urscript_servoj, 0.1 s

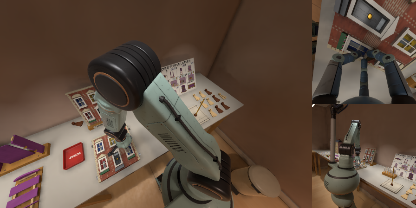R joints -36 33 126 -7 18 43, 312 232 55, -1 0 -100, 100 -1 -1, 15, tips 0 -16 146, 14 8 147, -13 8 146. Torso joints 318. Base. Camera 36 173 745, 55 -31 -78, -49 -87 0
servoj([-0.6206, 0.5784, 2.1937, -0.1215, 0.3119, 0.7489])
rq_move(228)
set_thumb([0.000, -0.016, 0.146])
set_index([0.014, 0.008, 0.147])
set_middle([-0.013, 0.008, 0.146])
set_torso([0.318])
set_base([0.000, 0.000, 0.0000])

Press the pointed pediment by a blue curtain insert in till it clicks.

servoj([-0.5980, 0.6095, 2.1467, -0.1247, 0.3247, 0.7287])
set_middle([-0.013, 0.007, 0.147])
